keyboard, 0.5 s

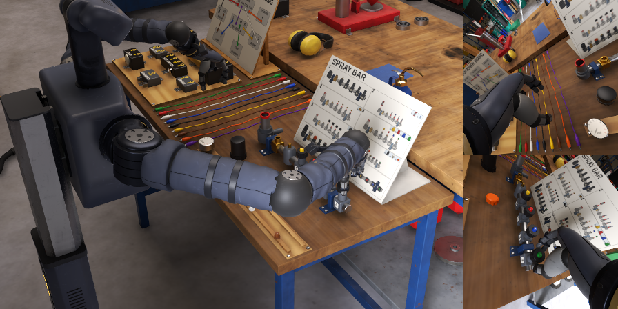R 251 1029 1393, 0 100 -1, 13 1 99, 34, tips 15 22 124, 24 71 125, 6 71 125, -10 41 62, -22 39 57. L -103 923 1823, 0 100 0, -80 0 -61, 60, tips 15 -9 124, 24 -84 125, 6 -85 126, -10 -40 66, -21 -39 60. Base. Camera 1985, -3 55 84, 100 5 0

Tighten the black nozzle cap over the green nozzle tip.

R> a1 i1 q12 x19 thumb 1 6 -1 index 0 -6 0 middle 0 -6 0 ring 0 0 3 little 1 0 3 L> x1
